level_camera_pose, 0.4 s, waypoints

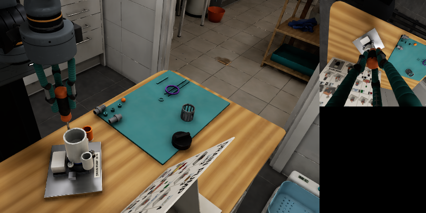R -202 437 498, 0 100 2, -39 -2 92, 31. Base. Camera 672, 5 65 75, 100 -8 0
R450609375500600502461498592031 B500500500

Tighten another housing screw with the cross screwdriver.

R449610374501600502551498586018 B500499500
